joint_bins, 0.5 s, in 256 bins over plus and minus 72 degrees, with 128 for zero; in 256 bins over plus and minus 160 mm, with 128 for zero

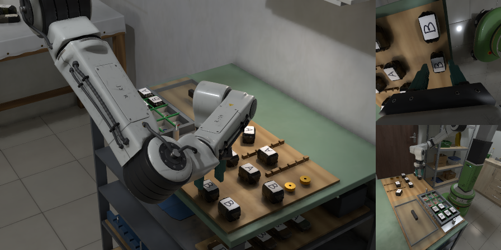R joints 84 56 -110 115 -129 89 123, 637 -72 63, 0 0 -100, -100 -6 0, 49. Torso joints 494. Base. Camera 73 -993 871, 41 75 -52, 88 -47 1

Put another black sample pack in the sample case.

128 127 126 125 126 125 126 93 128 128 128 128
